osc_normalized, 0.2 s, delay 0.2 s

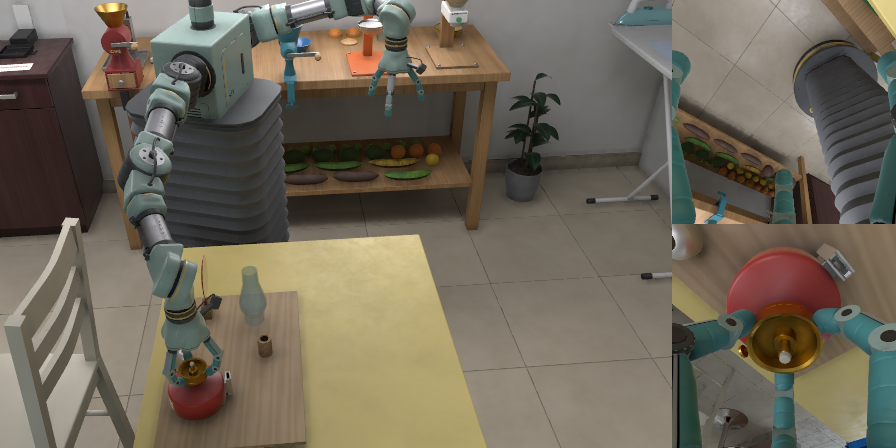R 292 -786 100, 1 0 -100, 66 -75 1, 50, tips 0 -32 145, 29 17 145, -29 17 145. L 536 84 336, 0 0 -100, 0 -100 0, 142, tips 0 82 147, 71 -41 147, -71 -41 147. Base. Camera 822 -1618 1107, -21 79 -57, 97 25 -1

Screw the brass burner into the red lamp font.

[0.000, 0.000, 0.000, 0.000, 0.000, 0.000, 0.49, 0.000, 0.000, 0.000, 0.000, 0.000, 0.000, 0.000, 0.000, 0.000, 0.000, 0.000, 0.000, 0.000, 0.000, 0.000, -1.00, 0.000, 0.000, 0.000, 0.000, 0.000, 0.000, 0.000, 0.000, 0.000, 0.000, 0.000, 0.000]
